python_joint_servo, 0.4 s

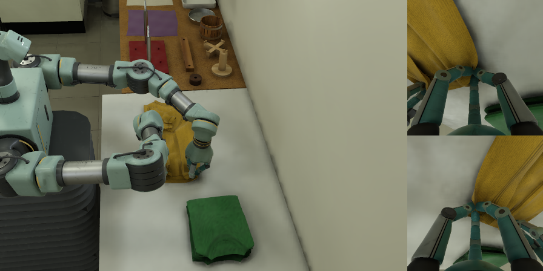R joints 102 16 -111 111 -117 83 -108, 448 -32 818, 13 0 -99, 99 -1 13, 3, tips 0 -8 148, 8 5 147, -9 6 148. L joints 92 -4 -103 50 -107 102 21, 573 -42 817, -10 -1 -100, 100 0 -10, 3, tips 0 4 147, 11 -7 144, -8 -7 147. Torso joints 260. Base. Camera 382 -1010 1995, 15 69 -71, 99 -15 6
right.servo_j([1.783, 0.285, -1.942, 1.945, -2.045, 1.448, -1.892])
right.gripper.move(0.003)
right.move_thumb(0.000, -0.008, 0.148)
right.move_index(0.008, 0.005, 0.147)
right.move_middle(-0.009, 0.006, 0.148)
left.servo_j([1.606, -0.067, -1.792, 0.878, -1.870, 1.773, 0.365])
left.gripper.move(0.003)
left.move_thumb(0.000, 0.004, 0.147)
left.move_index(0.011, -0.007, 0.144)
left.move_middle(-0.008, -0.007, 0.147)
torso.move(0.260)
base.move(0.000, 0.000, 0.000)

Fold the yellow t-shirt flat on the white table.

right.servo_j([1.790, 0.284, -1.937, 1.941, -2.035, 1.452, -1.901])
right.gripper.move(0.014)
right.move_thumb(0.000, 0.011, 0.136)
right.move_index(-0.014, -0.008, 0.131)
right.move_middle(0.016, -0.009, 0.131)
left.servo_j([1.613, -0.063, -1.792, 0.888, -1.868, 1.778, 0.368])
left.gripper.move(0.008)
left.move_thumb(0.000, -0.014, 0.136)
left.move_index(-0.004, 0.003, 0.134)
left.move_middle(0.015, 0.008, 0.131)
